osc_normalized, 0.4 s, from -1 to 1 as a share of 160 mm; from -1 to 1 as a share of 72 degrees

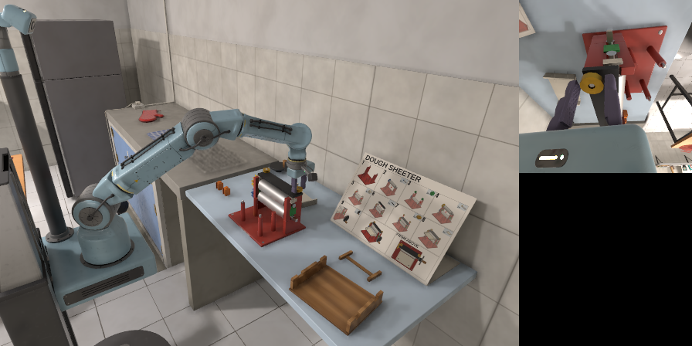R 668 -227 189, 0 -1 -100, -99 -13 0, 36. Base. Camera -29 -1004 752, 51 74 -44, 82 -57 1

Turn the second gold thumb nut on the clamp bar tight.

[0.028, 0.023, 0.001, -0.001, -0.001, -0.166, 1.00, 0.000, 0.000, 0.000]
